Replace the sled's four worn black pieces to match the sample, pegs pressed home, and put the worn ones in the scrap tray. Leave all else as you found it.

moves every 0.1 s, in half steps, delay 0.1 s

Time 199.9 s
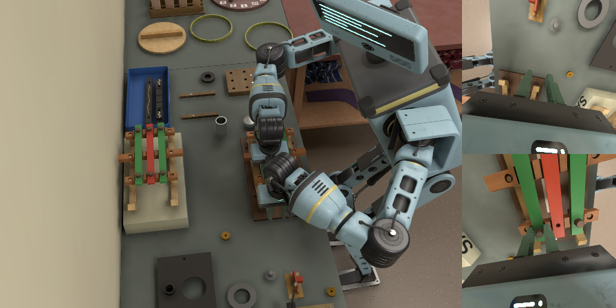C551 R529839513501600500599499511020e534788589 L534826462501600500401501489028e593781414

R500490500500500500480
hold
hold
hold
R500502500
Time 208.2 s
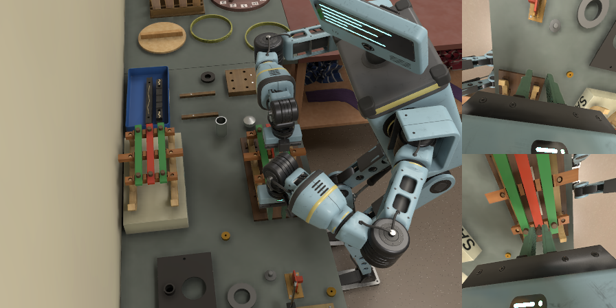C551 R539831516501600501599498511013e533784591 L534826462501600500401501489028e593781414

R497522490
hold
hold
hold
hold
R500500500
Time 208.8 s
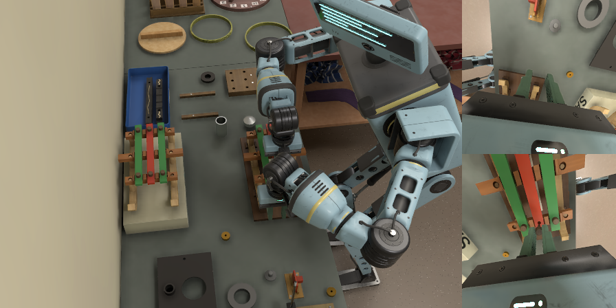C551 R539834514501600500599499511013e533785590 L534826462501600500401501489028e593781414

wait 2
R500508500
R501518502
R501522502
R500520500
R499518498
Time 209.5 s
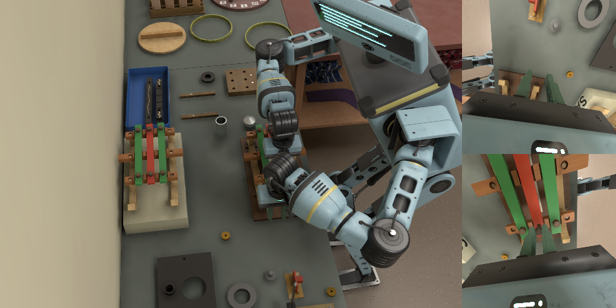C551 R539838514502600500599499511013e533788591 L534826462501600500401501489028e593781414

R499518498
R500520500
R500522500
R500524500
R500526500
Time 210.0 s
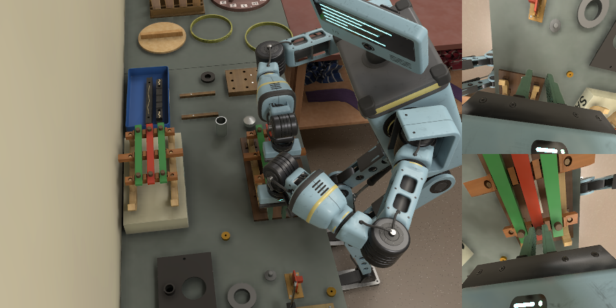C551 R539842514501600500599499511013e533790591 L534826462501600500401501489028e593781414

hold
hold
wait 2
R498506501
R498502501500500500512
R498500501
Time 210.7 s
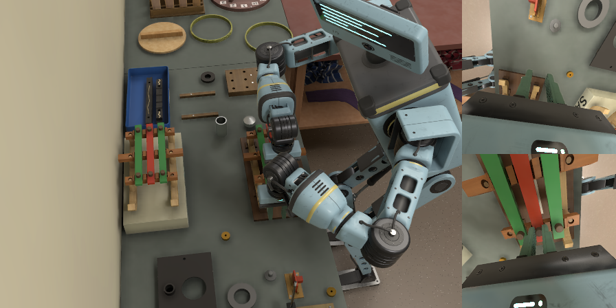C551 R539843514501600500599499511013e533791591 L534826462501600500401501489028e593781414

hold
hold
hold
hold
R500484500
R500468506500500500535
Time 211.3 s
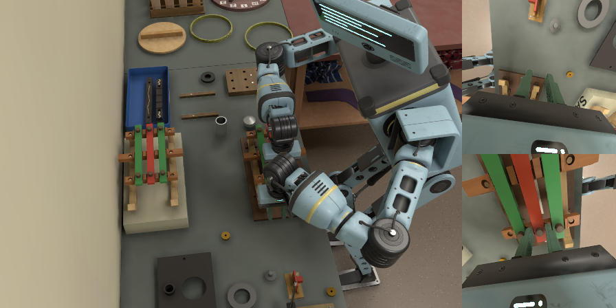C551 R538842514501600500599499511025e533790591 L534826462501600500401501489028e593781414

R496456533
R489454564e482472562
R481458590e481474590
R479466605
R479470612
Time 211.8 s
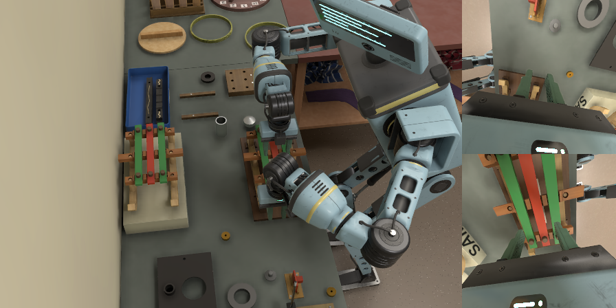C551 R535830533501600499599499511060e529784609 L534826462501600500401501489028e593781414

R480470614
R479468612
R479470612e517484610
R479470612
R479470612
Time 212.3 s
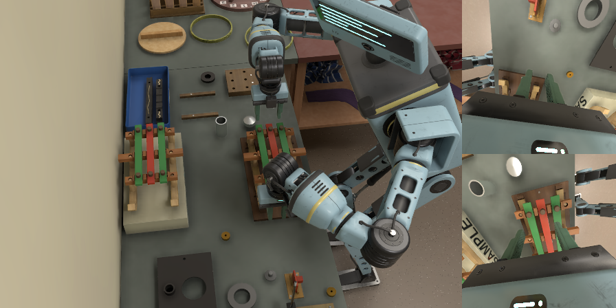C551 R530822564501600499599500511060e533781639 L534826462501600500401501489028e593782414

R480470607
R481474597
R487480571e534476560
R493488544e526466540
R496494520
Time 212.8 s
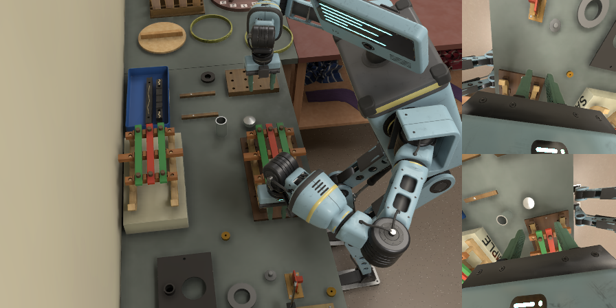C551 R526815586501600499599500511060e542776660 L534826462501600500401500489028e593781414

hold
hold
hold
hold
hold
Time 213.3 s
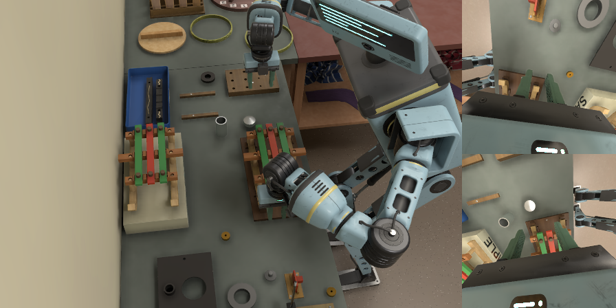C551 R526815587501600499599499511060e542776660 L534826462501600500401501489028e593781414

hold
hold
hold
hold
hold
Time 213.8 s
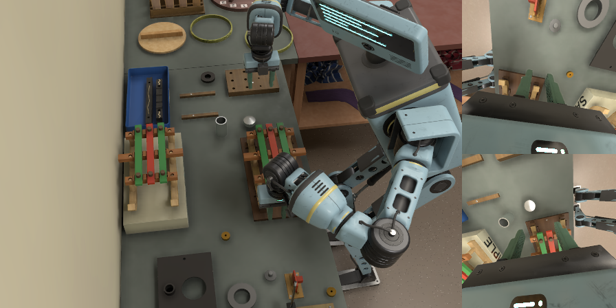C551 R526815587501600499599499511060e542776660 L534826462501600500401501489028e593781414

done
